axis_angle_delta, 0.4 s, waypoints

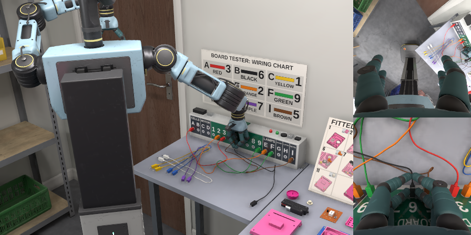R 297 -562 58, 0 1 -100, 72 69 1, 0, tips 19 -7 130, 19 6 130, -19 13 130, -19 -12 130. L 410 -31 530, 0 0 -100, 0 -100 0, 112, tips 19 66 131, 19 -66 131, -19 -66 131, -19 66 131. Base. Camera -1314 -151 936, 91 -8 -40, -11 -99 -5

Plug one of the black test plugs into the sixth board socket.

right position: -0.3 0.3 0.7; rotation: -0.81 -0.59 -0.05 0.3; gripper: 1.8; thumb: 0.0 -1.0 0.2; index: 0.0 1.0 0.1; middle: 0.0 0.5 0.1; ring: 0.0 -0.6 0.1
left position: 0.0 -0.1 0.0
base: 0.0 0.0 0.0
